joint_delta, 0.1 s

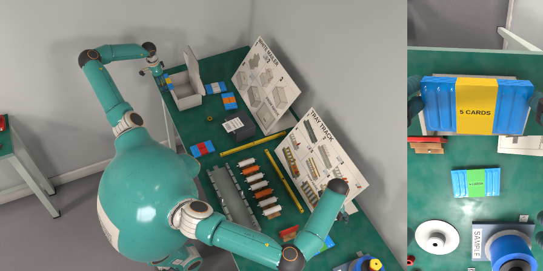R joints 76 85 -58 89 88 -96 31, 474 -471 192, -2 -16 -99, 99 -15 0, 123, tips 0 -71 145, 12 70 147, -12 70 147. L joints 62 118 -73 102 -67 58 74, 349 569 150, 15 -3 -99, 23 97 1, 103, tips 0 61 146, 12 -59 147, -12 -58 147. Torso joints 469. Base. Camera -226 -726 1614, 31 50 -81, 83 -56 -2

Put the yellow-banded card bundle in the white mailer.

R462490492506483543509499t500500500i500500500m500500500 L503437526460463523545485t500485501i500511501m500515502 B500500500
